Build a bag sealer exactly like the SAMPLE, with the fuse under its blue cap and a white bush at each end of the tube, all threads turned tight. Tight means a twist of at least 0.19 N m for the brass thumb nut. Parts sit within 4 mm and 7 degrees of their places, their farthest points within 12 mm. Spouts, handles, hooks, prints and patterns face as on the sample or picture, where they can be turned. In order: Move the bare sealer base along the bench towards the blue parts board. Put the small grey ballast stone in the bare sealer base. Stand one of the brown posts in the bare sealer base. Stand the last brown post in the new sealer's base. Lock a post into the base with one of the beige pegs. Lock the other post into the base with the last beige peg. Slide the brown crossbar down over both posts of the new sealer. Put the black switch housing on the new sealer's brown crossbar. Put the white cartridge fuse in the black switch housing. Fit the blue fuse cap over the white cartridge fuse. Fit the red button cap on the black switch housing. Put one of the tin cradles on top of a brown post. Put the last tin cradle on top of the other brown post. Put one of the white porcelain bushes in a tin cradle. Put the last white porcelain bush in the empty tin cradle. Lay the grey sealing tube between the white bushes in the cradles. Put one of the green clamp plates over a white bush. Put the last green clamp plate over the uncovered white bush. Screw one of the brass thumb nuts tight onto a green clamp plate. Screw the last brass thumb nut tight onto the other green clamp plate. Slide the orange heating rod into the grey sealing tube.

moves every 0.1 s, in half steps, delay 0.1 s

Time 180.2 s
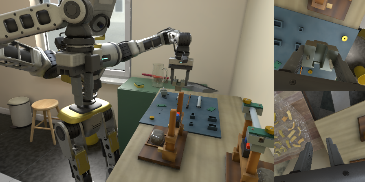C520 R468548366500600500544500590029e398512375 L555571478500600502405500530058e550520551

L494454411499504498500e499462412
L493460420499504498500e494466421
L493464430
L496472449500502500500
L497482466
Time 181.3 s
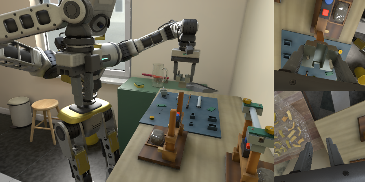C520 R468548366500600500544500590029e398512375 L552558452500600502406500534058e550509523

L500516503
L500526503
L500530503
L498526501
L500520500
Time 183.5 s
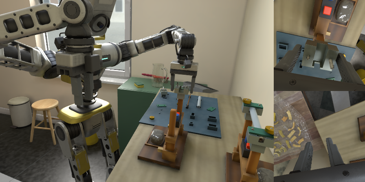C520 R468548366500600500544500590029e398512375 L552572454500600501406500534074e552515525

L499482498
L499462498
L499446498e489472496
L500438500
L500448503
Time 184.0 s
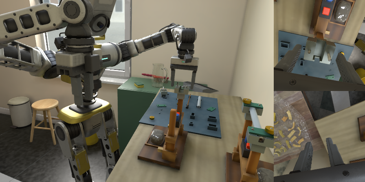C520 R468548366500600500544500590029e398512375 L552564453500600501406500534074e551512525

L500466506501498502500
L500484518503492500500
L500500534500484500500
L501514557500476500500
L501522572500470500500
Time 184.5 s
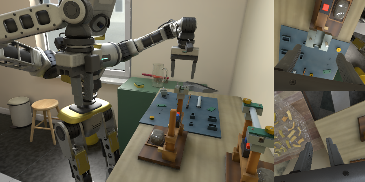C520 R468548366500600500544500590029e398512374 L552556458500600502404500527074e550509529

L499528579500466500500
L498532582500464500500
L500532584500464500500e487522584
L501532585500464500500
L501532585502464499500
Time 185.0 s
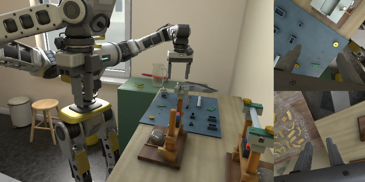C520 R468548366500600500544500590029e398512375 L552565482500600501400500492074e548517556

L500534584503464500507
L500534584500464500500
L500532584500464500500
L498532585500464500500
L498534585500464500500
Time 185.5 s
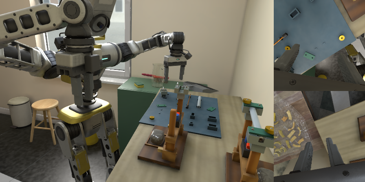C520 R468548366500600500544500590029e398512375 L552574505500600501409500458081e539532577

L500534584503464500500
L500532584503464500500
L500532584500464500500
L500534584500464500500
L500534584502464499500e426548536
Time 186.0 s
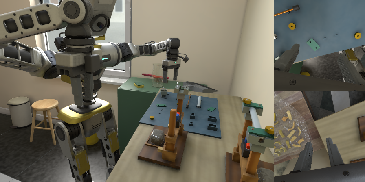C520 R468548366500600500544500590029e398512375 L552583526500600500427500432081e525547590

L500532584502464499500e420524536
L500532584500464500500e417500535
L501532585500464500500e419486531
L501532585502464499500e427484522
L500532584502464499500e433498514
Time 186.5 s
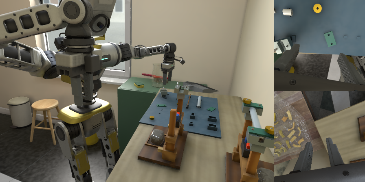C520 R468548366500600500544500590029e398512375 L552592550500600500455500411081e502552600

L500532584502464499500e440508509
L501532582500464500500e447510505
L500530575500466500500e456508503
L500526565502472499500e469508500
L500518550502480499500
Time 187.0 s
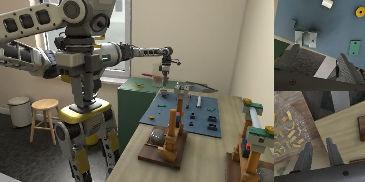C520 R468548366500600500544500590029e398512375 L552601573500600500488500401081e486553603

L500512531500486500500
L500508516500492500500
L500502506
hold
hold
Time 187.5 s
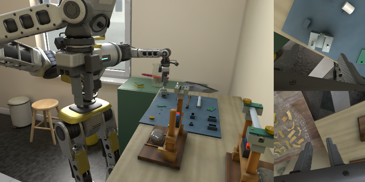C520 R468548366500600500544500590029e398512375 L551604581500600501500501400081e483554603

hold
L502516499
L503530497498502501500
L504538499
L504542499
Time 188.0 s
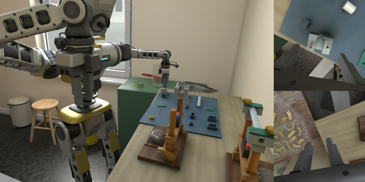C520 R468548366500600500544500590029e398512375 L552608580500600500499500400081e483554603

L502540499e502508499
L500534500e500514497
L500530500
L500528500
L500522500
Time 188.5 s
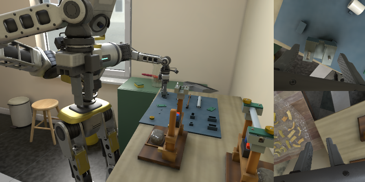C520 R468548366500600500544500590029e398512375 L552619580500600500499500400081e484556602

L500514500
hold
hold
L500500500500500500460
L500500500500500500460
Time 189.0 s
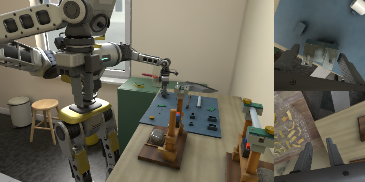C520 R468548366500600500544500590029e398512375 L552621580500600500499500400079e484556602

L500500500500500500460
L500500500500500500490
L500500500500500500490
L500500500500500500490
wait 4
L500482500
L500462500
L502438499e498494501
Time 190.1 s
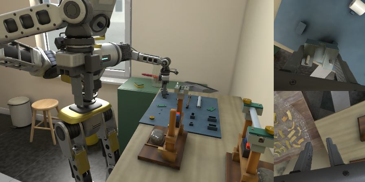C520 R468548366500600500544500590029e398512375 L552618580500600500499500400057e484555602

L500420497e498494501
L498406494500502500500
L494402487500504500500e505458506
L488412461500512500500e512446505
L482428434501522502500e517446504
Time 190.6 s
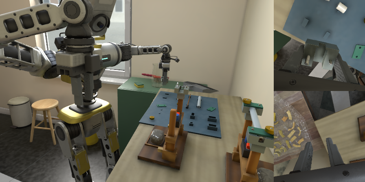C520 R468548366500600500544500590029e398512375 L551594578500600500496500400057e484550603

L476450416501528502500e527456501
L474468404498530501500e536478499
L472476401498532501500e547494497
L471480399498532501500e560500491
L472480398498532501500e575502487
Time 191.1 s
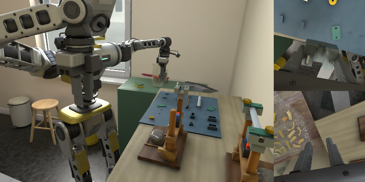C520 R468548366500600500544500590029e398512375 L544583553500600501468501405057e492541603

L472480398500532500500
L471480399500532500500
L471480399498532501500
L472480401498532501500
L472478398498532501500
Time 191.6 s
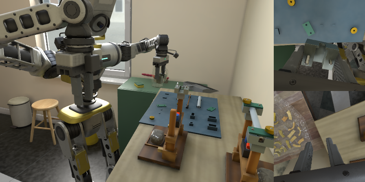C520 R468548366500600500544500590029e398512375 L535577523500600501439501421057e524539591

L472478398498534501500
L475480398500534500500e599484391
L481480396499532498500e584476385
L486478397497532500500
L492478397498532501500
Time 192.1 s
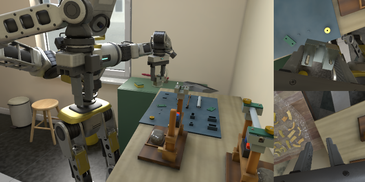C520 R468548366500600500544500590029e399512375 L529571494500600501417501444057e550535560

L498478395500532500500
L504480395500534500500e522466393
L509480396498534501500e509462401
L510478397497532500500e500462406
L511478394499532498500e494464409
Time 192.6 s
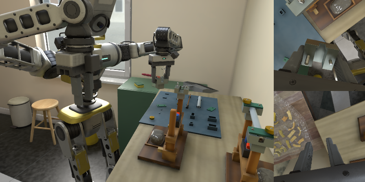C520 R468548366500600500544500590029e399512375 L530566468499600502405500470057e556528536

L512478396499532498500
L512480396498534501500e482480410
L512480396498534501500e475480411
L512478396499532498500
L512478396499532498500
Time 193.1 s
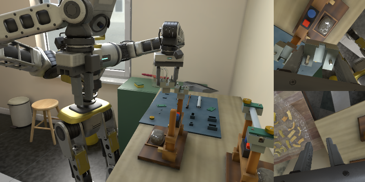C520 R468548366500600500544500590029e398512375 L533560439499600502400499501057e552521509

L512480396497532500500
L513482400497532500500
L512484409499530498500
L509492427499522498500
L509502448499516498500
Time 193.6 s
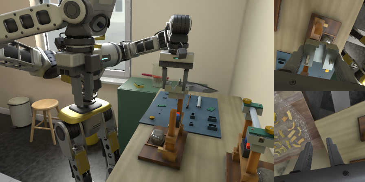C520 R468548366500600500544500590029e398512375 L535555411500600502405499530057e534518480

L508514472497510500500
L505522491
L503514500
L501504502
hold
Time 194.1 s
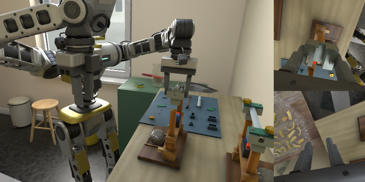C520 R468548366500600500544500590029e399512375 L536558407500600501406500535057e532520477

hold
hold
L498508501
L495516504
L497524503
L500528503
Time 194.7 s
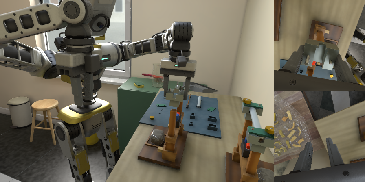C520 R468548366500600500544500590029e398512375 L536561408500600501406500535057e533521478

L498526501
L500518500
L500518500
L500520500
L500520500
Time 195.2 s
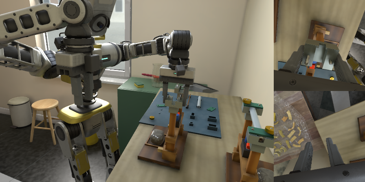C520 R468548366500600500544500590029e398512375 L535568408500600501406500535057e535525479

L500518500
L500518503
L500518503
L501512502
hold
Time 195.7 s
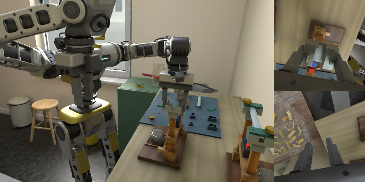C520 R468548366500600500544500590029e398512375 L535572408500600500406500535057e536527479

hold
L501502502
L501500502503500500516
hold
hold
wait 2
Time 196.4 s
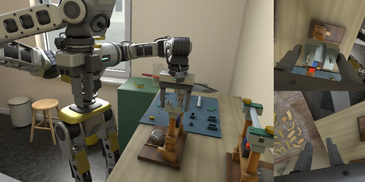C520 R468548366500600500544500590029e398512375 L535572408500600501406499535073e536527479

hold
L500482500
L500462500
L499442498
L499428498
L501432502
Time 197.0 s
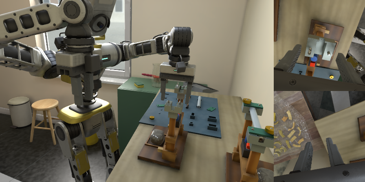C520 R468548366500600500544500590029e398512375 L535560408500600501406499535073e533521478

L502444509500498500500
L509462532500490500500
L516480557499482498500e546480558
L523496580500478500500e559480583
L524506594500474500500
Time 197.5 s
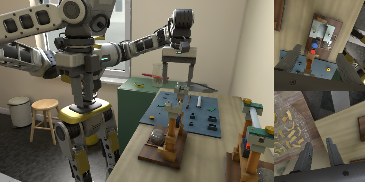C520 R468548366500600500544500590029e398512375 L538551417501600501403500526073e536516484

L525512602500472500500
L525514602501470502500
L527514600501470502500
L527514600501472502500
L526514603501472502500
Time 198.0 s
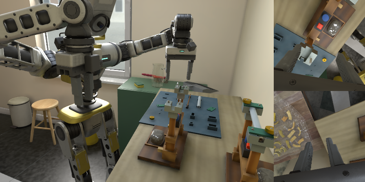C520 R468548366500600500544500590029e398512374 L545554445500600501400500499073e551516511

L526514603500470500500
L525514602500470500500
L527514600501472502475e497516599
L527518600501472502500e489518598
L525522599502472499500
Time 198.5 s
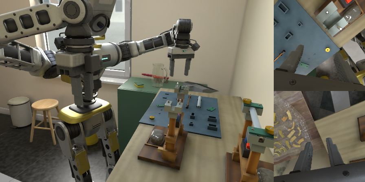C520 R468548366500600500544500590029e398512374 L552558473499600500404500471050e554521540

L525526599502472499500
L526532596500472500500
L524540594501474502500
L523546593503474500500
L523550590502474499500
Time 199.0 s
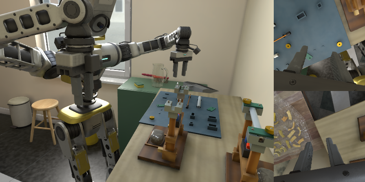C520 R468548366500600500544500590029e399512375 L560569503500600501417500445048e544532570

L524550587500474500500
L524550587500476500500
L522550589502476499500
L523550590502474499500
L523550590500474500500
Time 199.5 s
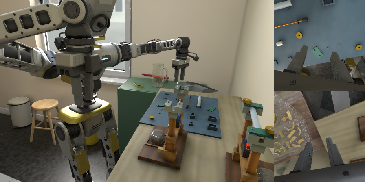C520 R468548366500600500544500590029e399512375 L566583527500600500433500426048e529541588

L523552590500476500500
L525552589502476499500e449520530
L524550587502474499500
L522550586500474500500
L521552587500476500500
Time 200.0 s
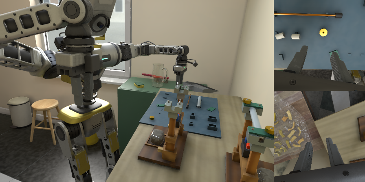C520 R468548366500600500544500590029e398512375 L572596550500600500450500413048e517545595

L521550581502478499500
L517544564502482499500
L512538545502486499500
L508532525e496508501
L502528509
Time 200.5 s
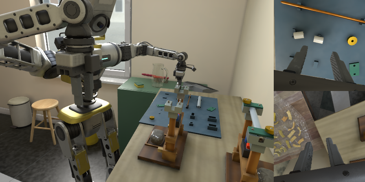C520 R468548366500600500544500590029e398512375 L576608567500600501466501406048e512545598

L500516500
hold
hold
L500498500
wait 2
L502514499
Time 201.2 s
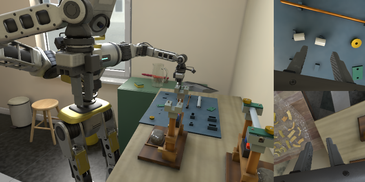C520 R468548366500600500544500590029e398512375 L576611568500600501466501406048e511546598

L502528499497498500500
L504536499
L504540499
L503538497
L500532500
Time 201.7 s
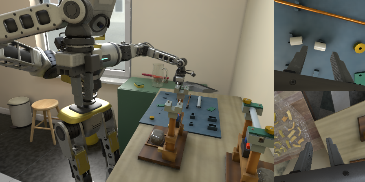C520 R468548366500600500544500590029e398512375 L577618568500600500467500406048e513546597

L500522500
L500512500
hold
hold
L500500500500500500475
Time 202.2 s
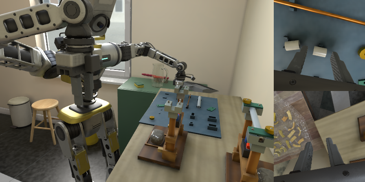C520 R468548366500600500544500590029e398512375 L577624568500600500467500406048e515545596

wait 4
L500500500500500500497
hold
hold
L500482500
L496464495
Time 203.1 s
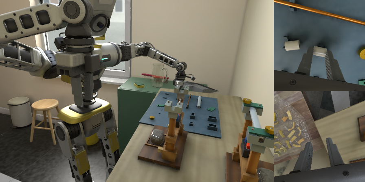C520 R468548366500600500544500590029e398512375 L577624568500600500467500406026e515545596

L485456479
L471458459e482510507
L456460438
L444462424
L440464420
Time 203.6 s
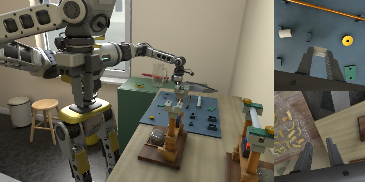C520 R468548366500600500544500590029e398512375 L569612557501600500467500406026e511546598

L439464418
L441464417e518500493
L439464418e527502488
L441464417e540498479
L441464417
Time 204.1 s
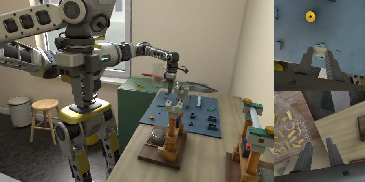C520 R468548366500600500544500590029e399512375 L553602534501600500467500406026e517545595

L439464418
L439464418
L441464417
L442464415498502501500
L445462413
